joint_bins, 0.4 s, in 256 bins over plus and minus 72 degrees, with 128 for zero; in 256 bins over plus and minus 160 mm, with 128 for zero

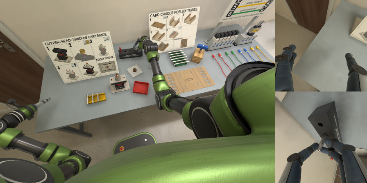R joints 7 24 79 9 -29 -155, 801 -244 100, 61 34 -71, -77 47 -44, 8, tips 0 -15 145, 12 16 146, -12 5 142. L joints 47 3 120 55 -101 72, 493 471 122, 60 21 -77, 35 -94 2, 126, tips 0 75 145, 12 -74 147, -12 -74 147. Torso joints 619. Base. Camera 94 -20 755, 43 -15 -89, -32 -95 0

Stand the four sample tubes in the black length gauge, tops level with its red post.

128 128 126 128 130 127 0 128 128 128 128 128 128 128 128 128 128 128 128 128 128 128 255 128 128 128 128 128 128 128 128 128 128 128 128 128
